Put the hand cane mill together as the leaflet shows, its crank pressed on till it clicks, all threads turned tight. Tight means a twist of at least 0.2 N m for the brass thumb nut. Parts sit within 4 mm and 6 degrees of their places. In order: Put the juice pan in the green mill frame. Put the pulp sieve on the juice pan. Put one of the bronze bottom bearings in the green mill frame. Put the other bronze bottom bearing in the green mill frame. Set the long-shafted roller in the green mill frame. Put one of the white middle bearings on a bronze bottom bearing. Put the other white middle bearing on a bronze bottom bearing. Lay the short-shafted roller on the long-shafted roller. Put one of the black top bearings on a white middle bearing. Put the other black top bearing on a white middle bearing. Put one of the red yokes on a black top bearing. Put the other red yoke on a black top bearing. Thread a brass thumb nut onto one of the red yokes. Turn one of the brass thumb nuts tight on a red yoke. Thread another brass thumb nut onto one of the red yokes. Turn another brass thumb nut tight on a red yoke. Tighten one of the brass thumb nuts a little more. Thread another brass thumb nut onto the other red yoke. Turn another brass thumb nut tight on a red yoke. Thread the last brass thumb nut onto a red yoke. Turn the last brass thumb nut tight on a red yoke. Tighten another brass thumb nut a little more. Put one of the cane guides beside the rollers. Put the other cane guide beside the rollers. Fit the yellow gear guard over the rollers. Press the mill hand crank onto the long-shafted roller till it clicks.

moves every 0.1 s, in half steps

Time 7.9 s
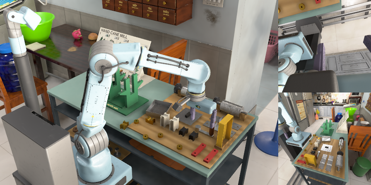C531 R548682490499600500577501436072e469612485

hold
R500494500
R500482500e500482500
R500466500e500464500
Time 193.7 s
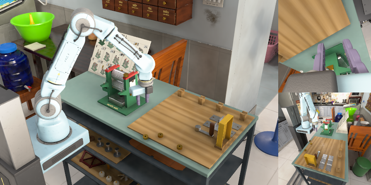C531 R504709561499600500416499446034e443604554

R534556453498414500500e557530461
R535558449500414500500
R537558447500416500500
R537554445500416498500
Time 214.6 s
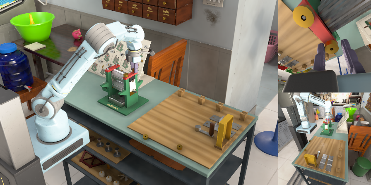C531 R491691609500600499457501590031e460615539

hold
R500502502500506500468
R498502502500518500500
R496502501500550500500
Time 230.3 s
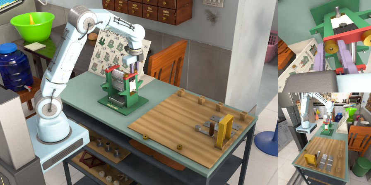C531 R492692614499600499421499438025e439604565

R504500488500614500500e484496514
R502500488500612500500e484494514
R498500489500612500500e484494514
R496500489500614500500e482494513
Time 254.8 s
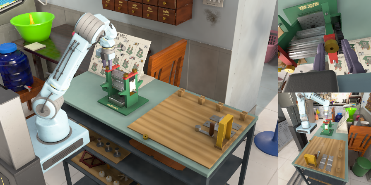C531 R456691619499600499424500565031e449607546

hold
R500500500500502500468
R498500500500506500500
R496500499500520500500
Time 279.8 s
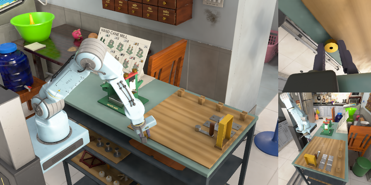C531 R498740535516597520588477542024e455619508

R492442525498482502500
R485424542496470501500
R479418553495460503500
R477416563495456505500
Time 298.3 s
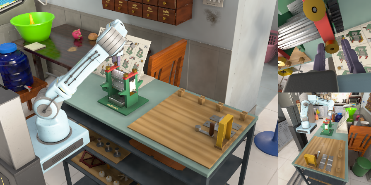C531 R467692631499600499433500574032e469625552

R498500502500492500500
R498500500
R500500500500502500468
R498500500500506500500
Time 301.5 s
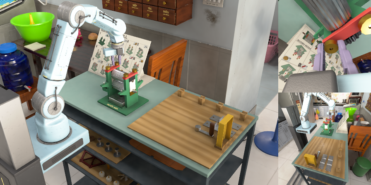C531 R468691635500600499404499473025e426602577

R498502489500608500500e486496502
R496502489500608500500
R494502489500608500500
R493502491500594500500
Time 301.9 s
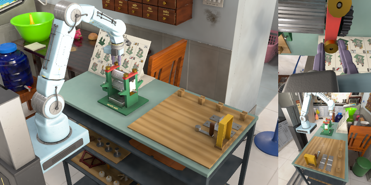C531 R467691632500600499414500551025e422601578

R495502495500558500500
hold
R498502500500502500500
hold
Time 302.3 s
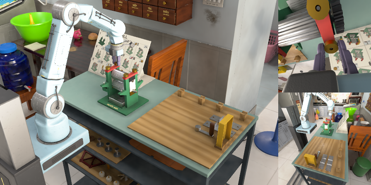C531 R467691632499600499430500571025e420601578

R498502500500500500510
R498502500500500500507
hold
hold
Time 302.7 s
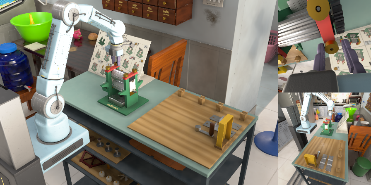C531 R467692631499600499430501572032e420601578

R500500502500488500500
R503500505500452500500
R509500508500416500500
R508500511500396500500
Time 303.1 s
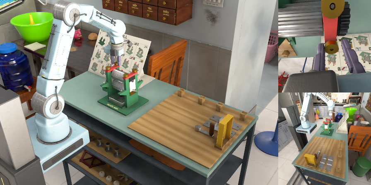C531 R468692632500600499410500544032e422601578

R506500513500392500500e526506492
R502498514500390500500
R500500514500390500500
R494500513500386500500
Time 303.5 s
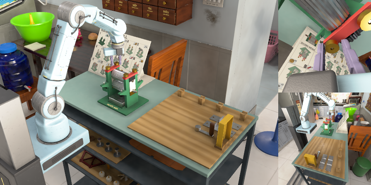C531 R468692635500600499407500463032e427602576

R492500511500390500500
R490500511500388500500
R487500508500388500500e520504489
R485500506500386500500e521502485
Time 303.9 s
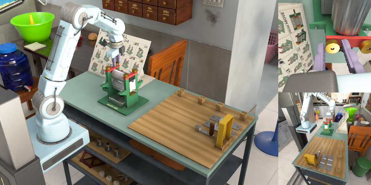C531 R466692637500600499465499406032e430603574

R486500500500386500500
R486500498498388500500
R487500496498390500500
R487500494500390500500
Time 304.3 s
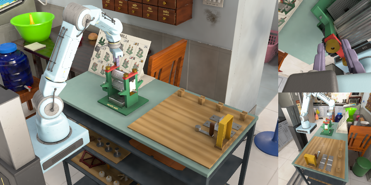C531 R463691637500600499538499408032e433603571

R489500490500392500500
R492500489500392500500e520502477
R494502487500394500500e522504475
R498500486500394500500e520504477
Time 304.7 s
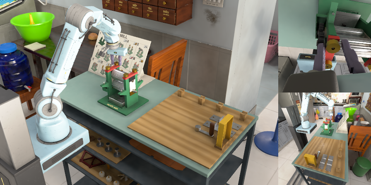C531 R461692635500600499597500474032e437603567

R498498486500392500500
R502500486500394500500
R506502487500394500500
R508500489500394500500
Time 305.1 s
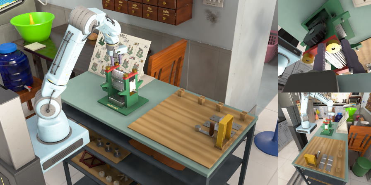C531 R461692632500600499585501553032e441605562

R510500489500392500500e534516475
R511500494500394500500
R513500494500398500500
R512500498500398500500e539522484
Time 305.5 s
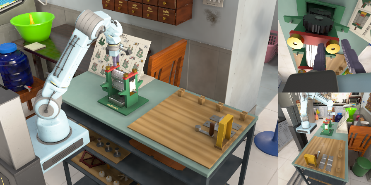C531 R463692630500600499530501595032e448608557

R512502500500398502500e567544476
R513502504500396502500e594572471
R513500506500396500500e603590476
R509500508500416500500e581580487
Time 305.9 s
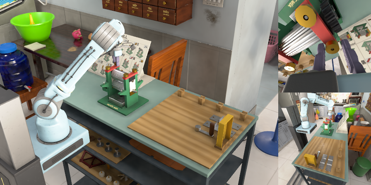C531 R466692631500600499445501584032e466622552

R505500505500458500500e539542496
R500500502
hold
hold
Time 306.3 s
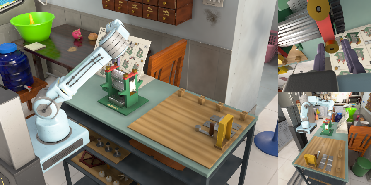C531 R467692631500600499430501572032e471627552

hold
R498500502500506500468
R498500502500518500500
R494502499500552500500e461460506
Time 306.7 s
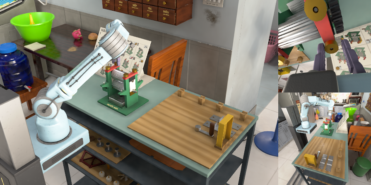C531 R467692632500600499435501576032e471627552

R490502496500586500500e420422515
R486500498500602500500e397410526
R486498500500608500500e395420534
R487498504500608498500e422448530
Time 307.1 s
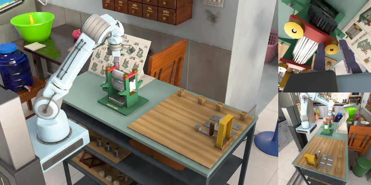C531 R465692631499600499501501600025e452610557

R489498504500608498500
R489498506500606500500
R490498509500608500500
R492498509500608500500
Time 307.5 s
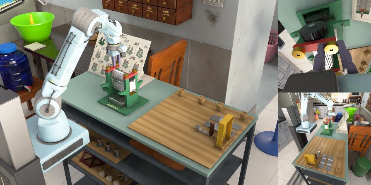C531 R462692632499600499574501567024e443605562

R494498509500606500500
R496498512500608500500
R498498512500608500500e481496519
R500498510500608500500e483496517
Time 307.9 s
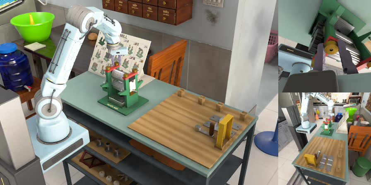C531 R462692634499600499600501493024e437604566

R502498511500608500500e483496519
R505498509498608500500e485498520
R505498507498608500500
R507498505500606500500
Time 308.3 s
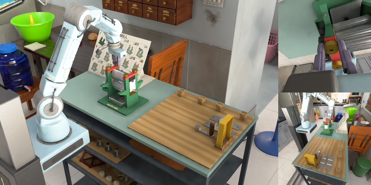C531 R463692636500600499564500423024e434603570

R508498503500610500500
R510498502500612500500
R510498500500612500500
R509498497500614500500
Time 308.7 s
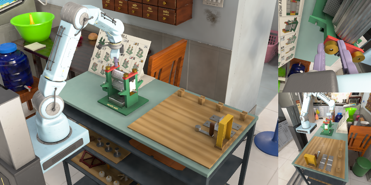C531 R465692637500600499485499401024e430603574

R509498495500612500500e489498508
R507498493500614500500e489498506
R506498491500614500500e485498506
R504498490500612500500
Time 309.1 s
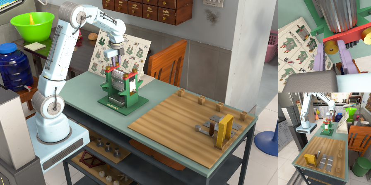C531 R467692635500600499416499446024e427602576

R502498490500610500500
R498498489500606500500
R498498489500608500500
R496498489500608500500
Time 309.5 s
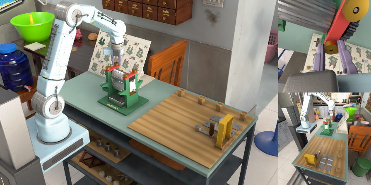C531 R468692633500600499401500514024e423602578

R493498491500608500500
R495498495500576500500
R496498497500530500500
hold
